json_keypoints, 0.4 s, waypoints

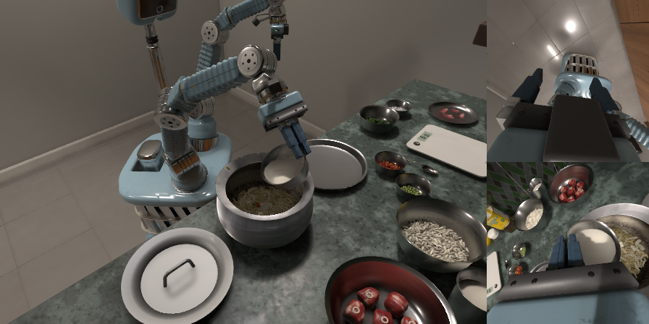R 484 -585 187, 45 -62 -65, -88 -43 -20, 9. L 424 202 117, 0 0 -100, 0 -100 0, 94. Camera 429 -1143 606, -10 77 -63, 99 9 -5
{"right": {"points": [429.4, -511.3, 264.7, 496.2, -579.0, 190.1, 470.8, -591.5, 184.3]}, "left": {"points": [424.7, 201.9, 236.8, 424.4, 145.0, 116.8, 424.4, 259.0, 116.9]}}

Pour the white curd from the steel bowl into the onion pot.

{"right": {"points": [410.8, -522.1, 273.0, 483.4, -585.3, 200.7, 466.6, -593.5, 193.7]}, "left": {"points": [424.6, 202.0, 236.8, 424.5, 145.0, 116.8, 424.5, 259.0, 116.8]}}
